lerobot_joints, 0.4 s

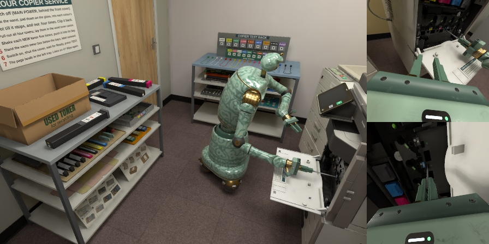R joints 13 19 3 91 -8 9 -67, 623 -367 600, 100 1 -2, -2 0 -100, 4. L joints 80 35 -103 124 -5 -66 -75, 529 -9 675, 73 -59 -35, -63 -78 0, 28. Torso joints 93. Base. Camera 330 -1739 1629, -36 79 -50, 91 41 0
{"right_j1.pos": 12.5, "right_j2.pos": 19.2, "right_j3.pos": 3.4, "right_j4.pos": 91.4, "right_j5.pos": -8.3, "right_j6.pos": 9.0, "right_j7.pos": -66.7, "right_grip.pos": 3, "left_j1.pos": 80.3, "left_j2.pos": 34.7, "left_j3.pos": -103.4, "left_j4.pos": 124.0, "left_j5.pos": -4.6, "left_j6.pos": -65.6, "left_j7.pos": -74.6, "left_grip.pos": 25, "t1.pos": 93.4, "forward.pos": 0.0, "left.pos": 0.0, "turn_left.pos": 0.0}

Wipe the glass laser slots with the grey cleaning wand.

{"right_j1.pos": 4.5, "right_j2.pos": 19.6, "right_j3.pos": 5.4, "right_j4.pos": 98.5, "right_j5.pos": -8.0, "right_j6.pos": 7.5, "right_j7.pos": -65.5, "right_grip.pos": 0, "left_j1.pos": 80.3, "left_j2.pos": 34.7, "left_j3.pos": -103.4, "left_j4.pos": 124.0, "left_j5.pos": -4.5, "left_j6.pos": -65.6, "left_j7.pos": -74.6, "left_grip.pos": 25, "t1.pos": 93.3, "forward.pos": 0.0, "left.pos": 0.0, "turn_left.pos": 0.0}
